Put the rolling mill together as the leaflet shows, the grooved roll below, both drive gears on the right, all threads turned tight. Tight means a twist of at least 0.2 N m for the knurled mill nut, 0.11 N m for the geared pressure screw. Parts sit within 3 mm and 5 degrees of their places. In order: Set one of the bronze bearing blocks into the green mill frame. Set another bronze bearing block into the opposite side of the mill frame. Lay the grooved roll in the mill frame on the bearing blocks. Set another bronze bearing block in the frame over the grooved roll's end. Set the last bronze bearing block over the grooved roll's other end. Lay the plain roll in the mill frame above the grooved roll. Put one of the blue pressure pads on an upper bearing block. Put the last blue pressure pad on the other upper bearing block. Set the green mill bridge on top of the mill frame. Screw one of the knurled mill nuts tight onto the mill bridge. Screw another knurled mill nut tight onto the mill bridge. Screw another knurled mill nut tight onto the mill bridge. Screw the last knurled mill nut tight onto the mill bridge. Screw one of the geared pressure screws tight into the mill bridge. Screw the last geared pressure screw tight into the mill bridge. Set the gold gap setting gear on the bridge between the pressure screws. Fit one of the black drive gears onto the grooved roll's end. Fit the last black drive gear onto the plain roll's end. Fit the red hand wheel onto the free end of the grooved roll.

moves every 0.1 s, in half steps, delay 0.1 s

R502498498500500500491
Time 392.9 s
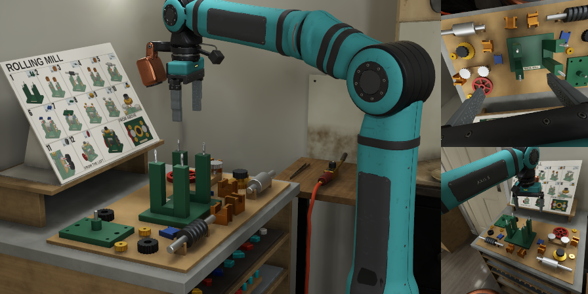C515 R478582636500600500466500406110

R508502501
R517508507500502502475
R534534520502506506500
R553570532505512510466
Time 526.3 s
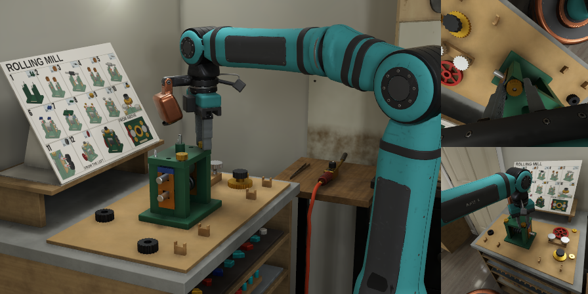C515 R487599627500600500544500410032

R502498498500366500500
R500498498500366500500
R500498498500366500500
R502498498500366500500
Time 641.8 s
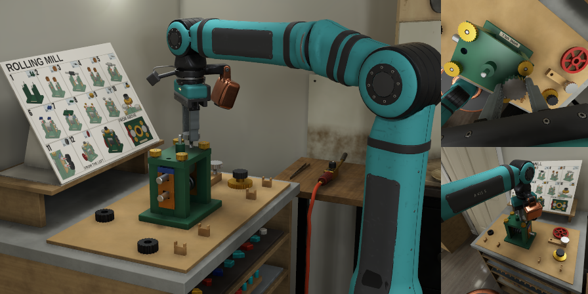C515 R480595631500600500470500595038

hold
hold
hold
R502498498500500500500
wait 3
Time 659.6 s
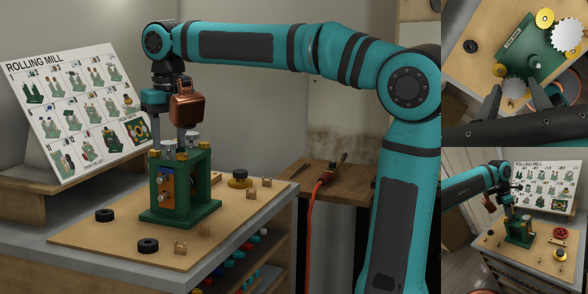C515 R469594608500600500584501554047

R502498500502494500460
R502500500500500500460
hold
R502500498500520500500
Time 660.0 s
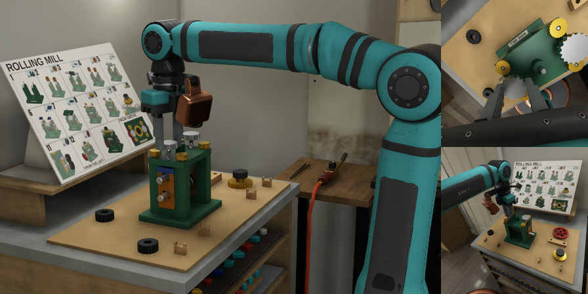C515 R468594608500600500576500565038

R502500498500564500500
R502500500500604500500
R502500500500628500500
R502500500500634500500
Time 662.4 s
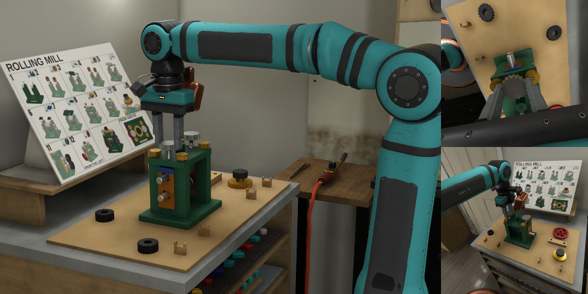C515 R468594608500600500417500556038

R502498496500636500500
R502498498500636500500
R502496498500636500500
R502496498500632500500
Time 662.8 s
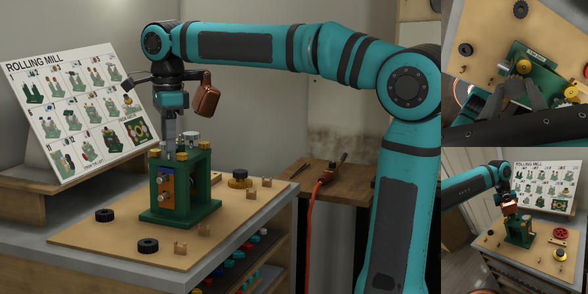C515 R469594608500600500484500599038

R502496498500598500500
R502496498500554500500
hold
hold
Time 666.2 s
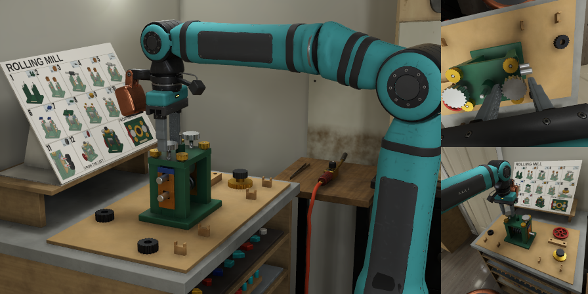C515 R468594607500600500469500405047

R502498500500366500500
R502498500500366500500
R502498498500366500500
R502496498500366500500
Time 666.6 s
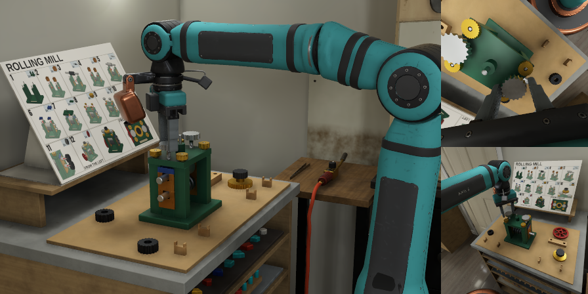C515 R468594608500600500548500412047

R502496498500366500500
R502498500500366500500
R502498500500366500500
R502498500500366500500
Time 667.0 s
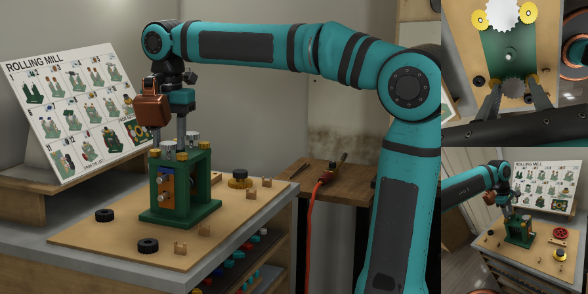C515 R469594608500600500597500474047

R502498498500366500500
R500498498500366500500
R502498498500398500500
R502498500502442500460
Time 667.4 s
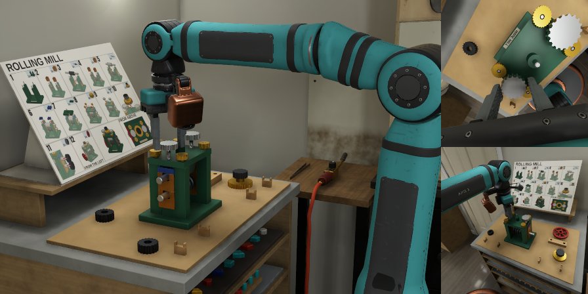C515 R468594608500600500585501552047

R502500500502480500460
R502500498500496500460
R502500498500500500490
R502500498500502500490
R502500500500532500490
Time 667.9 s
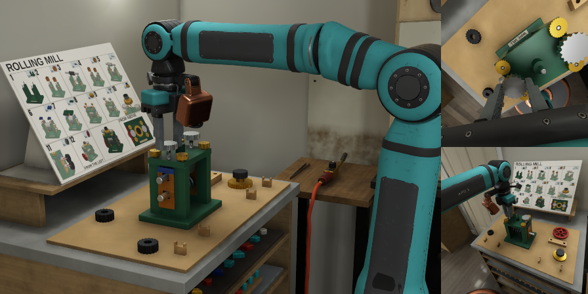C515 R469594608500600500576500565038

R502500500500576500500
R502500500500614500500
R502500500500632500500
R502500500500636500500
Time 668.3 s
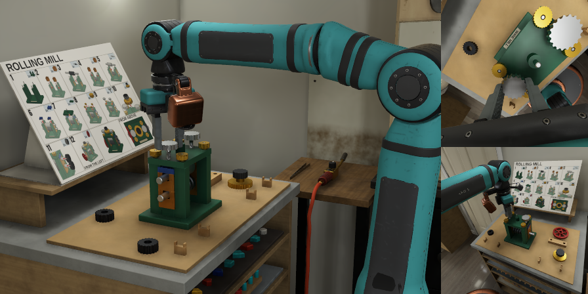C515 R468594608500600500593500536038

R502500500500636500500
R504500500500636500500
R504500500500636500500
R504500500500638500500
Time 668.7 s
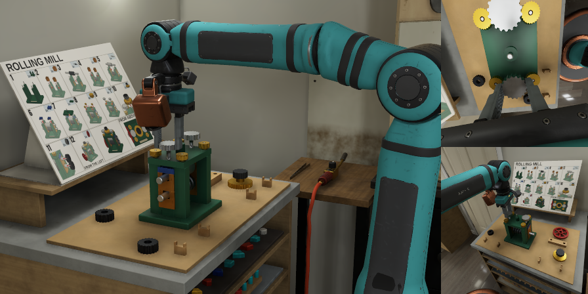C515 R468594608500600500590500457038

R504500500498638500500
R506500498498636500500
R506500498500636500500
R506498498500636500500
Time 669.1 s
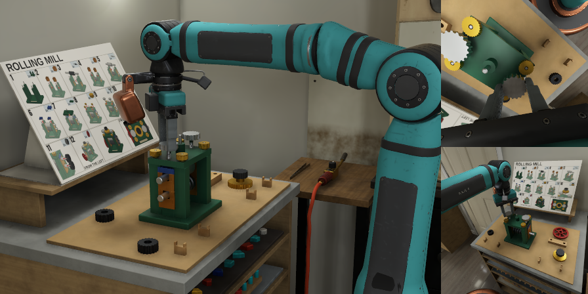C515 R468594608500600500531500405038

R506498498500636500500
R506498498498636500500
R506498496498636500500
R506498496498636500500
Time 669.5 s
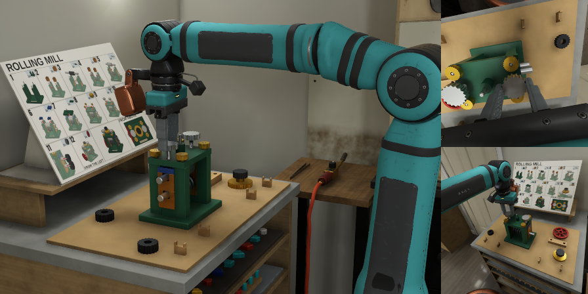C515 R468594608499600501452500412038

R506498496498636500500
R506498496498636500500
R504498496498638500500
R504498496498638500500
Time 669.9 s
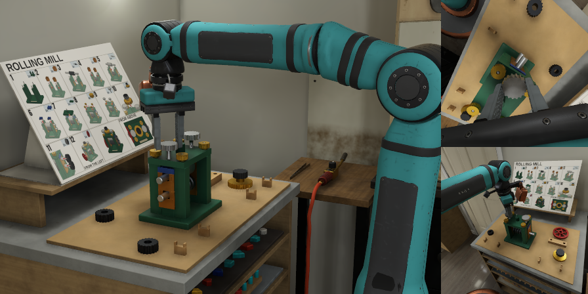C515 R468594608500600501403500474038

R504498494498636500500
R504498494498636500500
R502498494498636500500
R502498496500636500500
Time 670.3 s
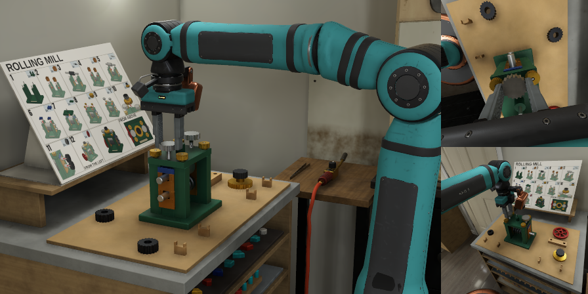C515 R468594608500600500415500552038

R502498496500636500500
R502498496500636500500
R502498496500636500500
R502498496500626500500
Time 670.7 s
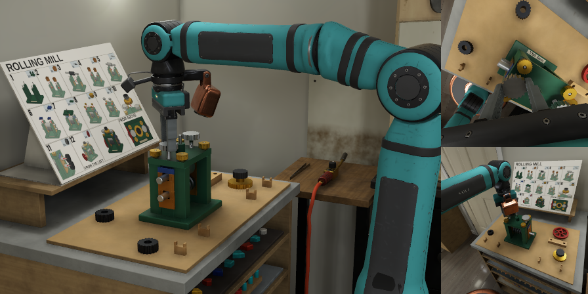C515 R469594608500600500479500598038

R502498496500586502500
R500498498500544502500
hold
R502498498500502500500
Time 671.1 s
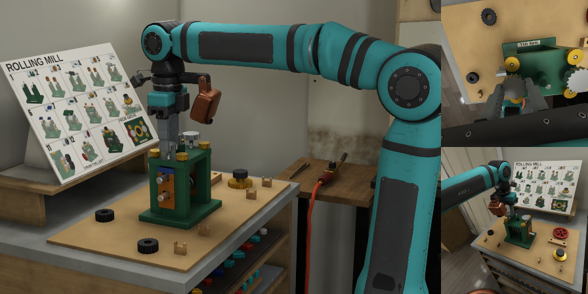C515 R469595608500600500536500593038

hold
R502498498500498500510
R502498498500500500509
hold
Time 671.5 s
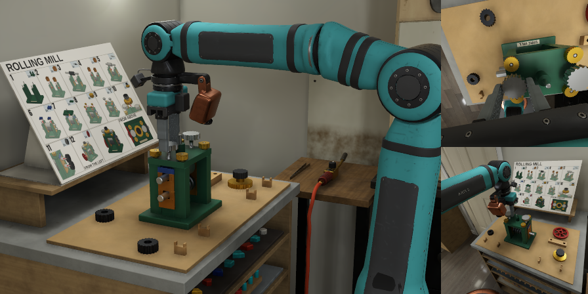C515 R469595608500600500537500593048

hold
R500498498500488500500
R500498498500450500500
R502498498500408500500
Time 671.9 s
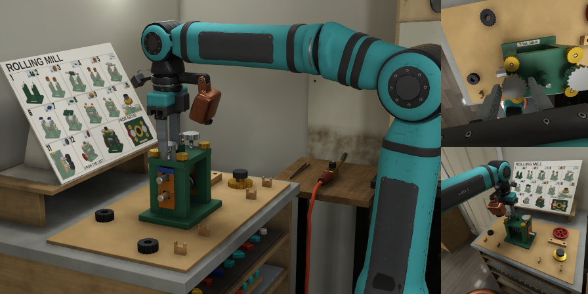C515 R469595608500600500536500593047

R502498500500378500500
R502498500500368500500
R502498500500366500500
R502498498500364500500
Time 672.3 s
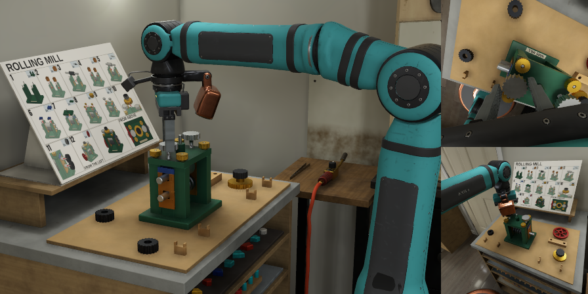C515 R468595608500600500475500597047

R502498498500364500500
R502498498500366500500
R502498498500366500500
R502498498500366502500
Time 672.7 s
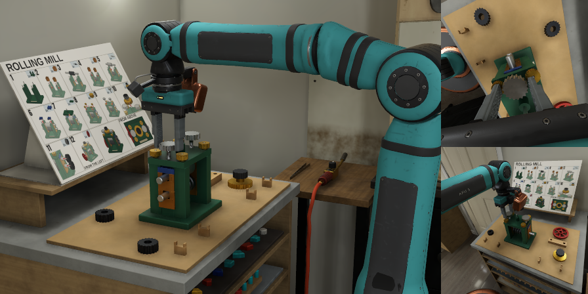C515 R468595608500600500412500548047

R502498500500376502500
R502498500500416502500
R502498500500458500460
R502498498500488500460
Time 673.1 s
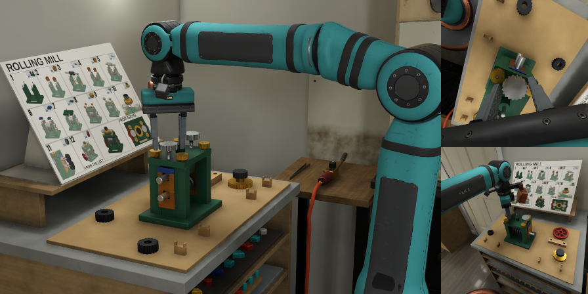C515 R469595608500600500403500477047

R502500498500498500461
hold
R502500498500510500500
R502500498500544500500
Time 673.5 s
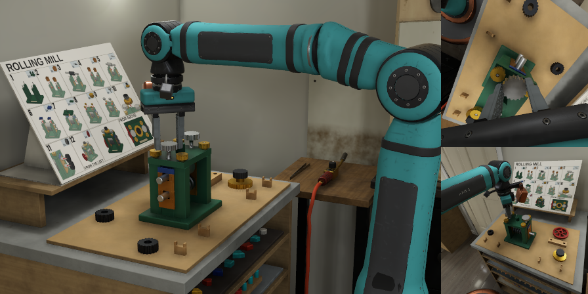C515 R468595608500600500404500472038

R502500498500582500500
R502500498500608500500
R504500498500616500500
R504498498500618500500
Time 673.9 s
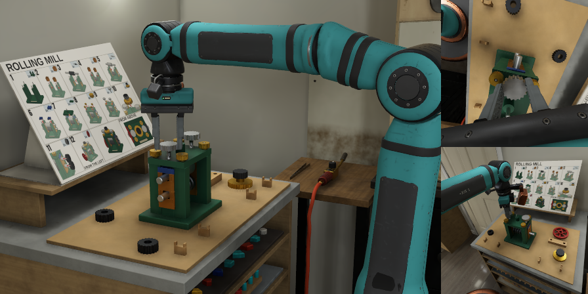C515 R468595608500600500402500518038

R504498498500612500500
R504498498500594500500
R504498498500572500500
R504498498500556500500
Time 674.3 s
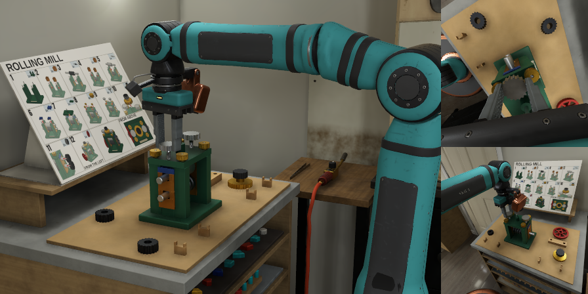C515 R468595608500600500427500568038

R504498498500550500500
R504498498500548500500
R504498498500546500500
R504498498500532500500
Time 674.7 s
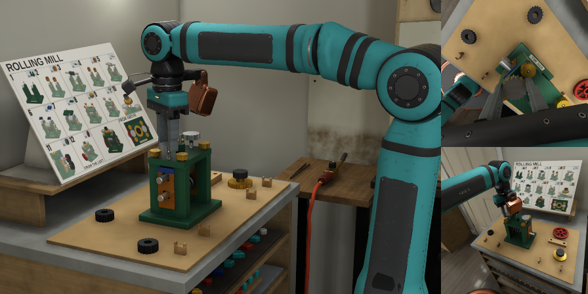C515 R468595608500600500451500587038

hold
hold
hold
R502498498500500500500
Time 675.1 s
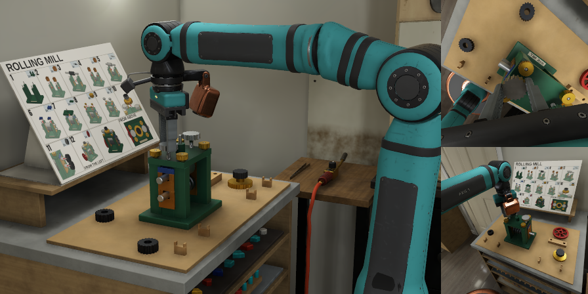C515 R468595608500600500463500593038

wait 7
R502498498500500500511
hold
hold
hold
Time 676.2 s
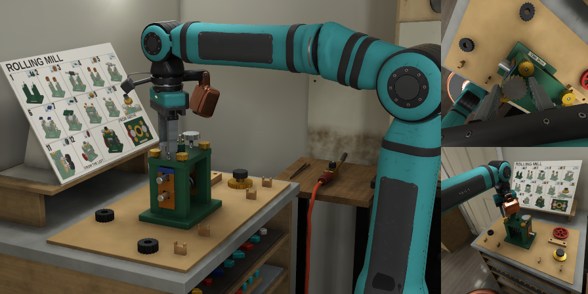C515 R468595608500600500463500593049

hold
R502486500500502500500
R504472500
R506458502
R510452505500502500500
R524456528
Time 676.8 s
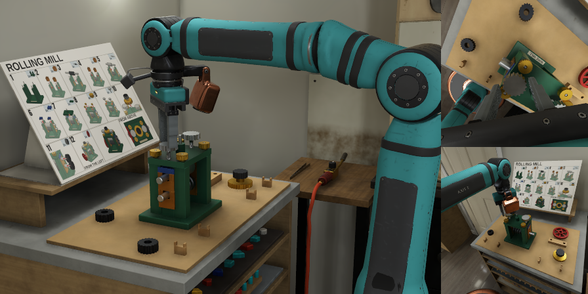C515 R468591608500600500464500593049

R540466559
R561480592
R577492615500502500503
R585504624
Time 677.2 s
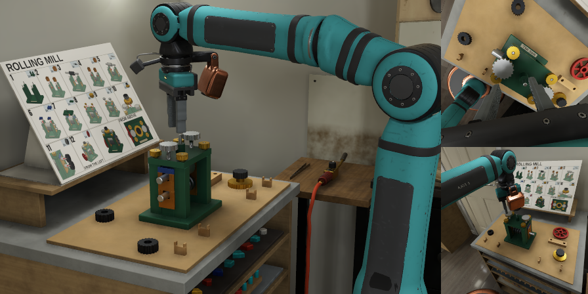C515 R474585616500600500464500593049

R588514628
R588528628502502498500
R586538628
R583552622
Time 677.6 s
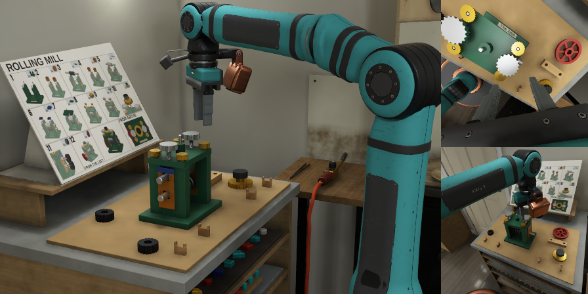C515 R489587638499600499465501594052

R581566616502502500500
R572586607
R565602595502502500500
R552614574
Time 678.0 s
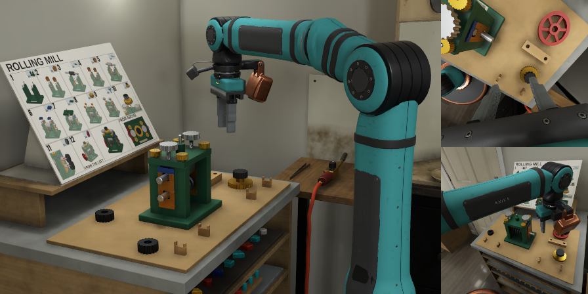C515 R502598659499600499466501594052

R538622551502502498500
R522606528
R511580511
R504544502
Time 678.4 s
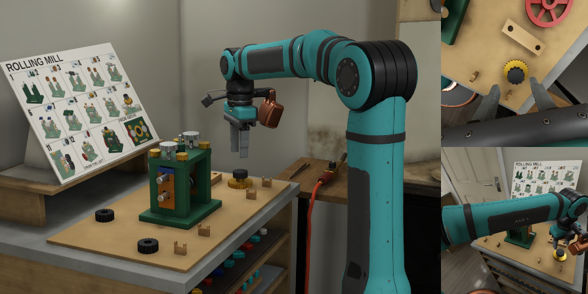C515 R510618670500600499467501594052

hold
hold
hold
hold
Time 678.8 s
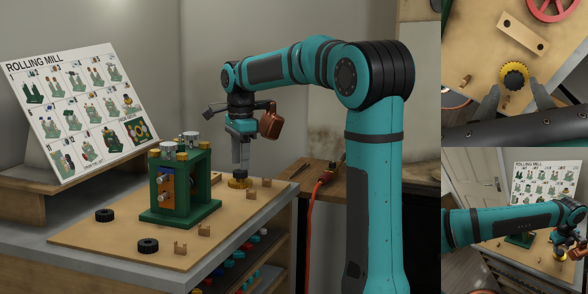C515 R510624670500600500467500594052

hold
R500498498
R500500498
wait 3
R502512496
R502528496
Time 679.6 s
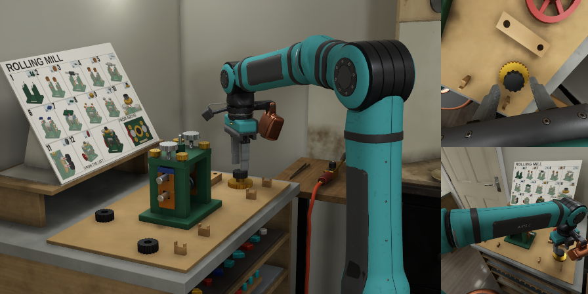C515 R510625670500600500467500594052

R502536496
R502530496
R502516498
R502506496502500500460
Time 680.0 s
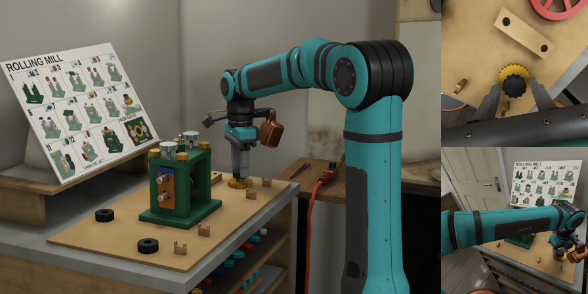C515 R510630670500600500467500594052

R502498498502500500460
R502496496500500500460
R502496498500500500490
R502494498500500500490
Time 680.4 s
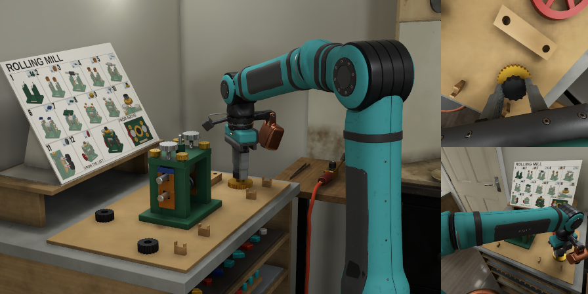C515 R510631670500600500467500594037

R502480498500500500490
R500460498
R497422492
R493388484
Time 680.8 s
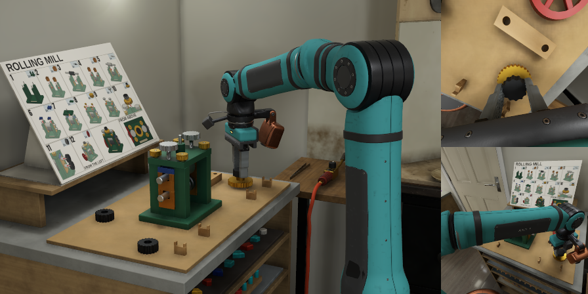C515 R510629670500600500467500594037

R482362471
R471356456
R457360437
R448370422
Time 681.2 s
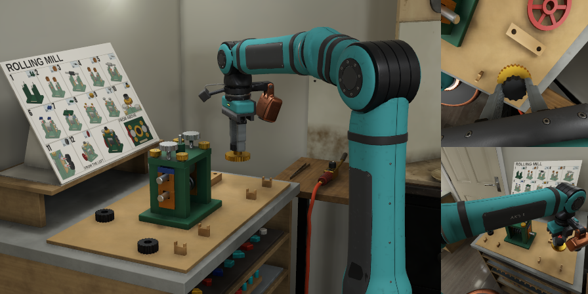C515 R507609666500600500467500594037

R439382410500500502500
R432394401
R428406391
R421420386
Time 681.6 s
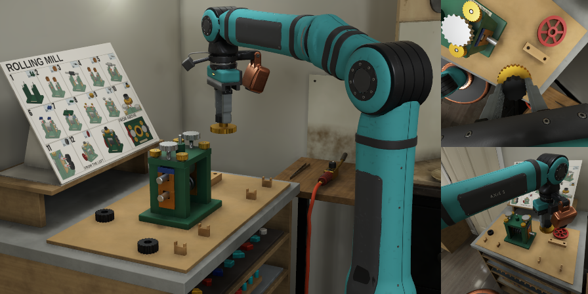C515 R497588652500600500467500595037

R417436380
R415454378
R423484385
R435510403
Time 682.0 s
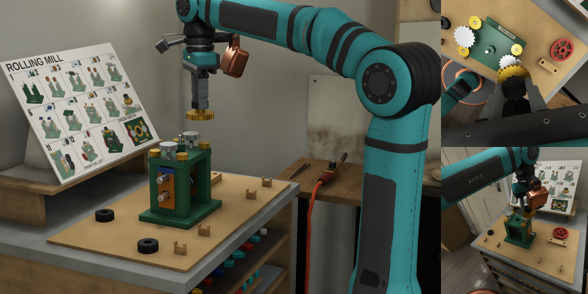C515 R481576630500600500468500595037

R459530435
R478536468
R493528488
hold
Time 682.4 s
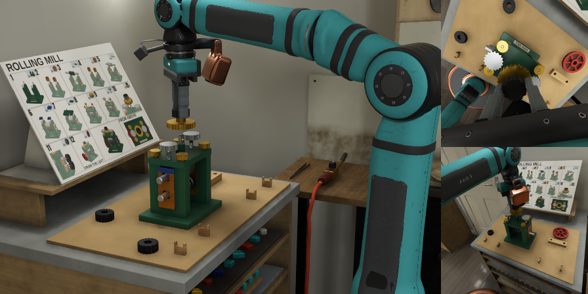C515 R474580619500600500467500595037

hold
hold
hold
R502498498500506500500
R502502498500512500500
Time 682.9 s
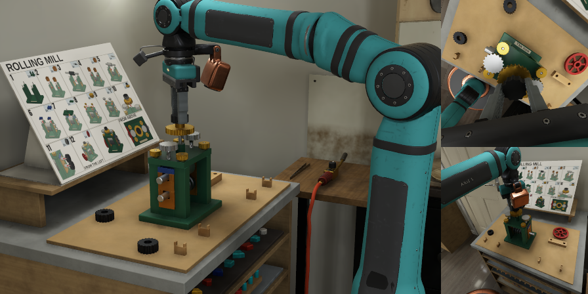C515 R474582619500600500467500595037

R502506498500512500500
R502510498
R502510498
R502510498
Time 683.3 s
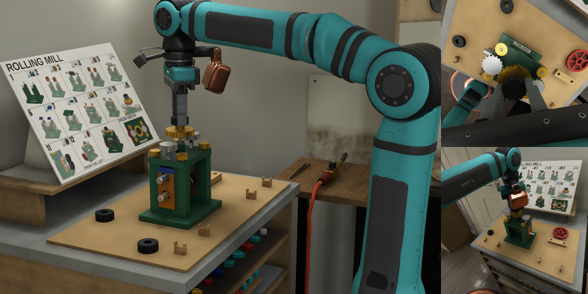C515 R474583619500600500473500596037

R502512498
R502512498
R502510498
R502508498
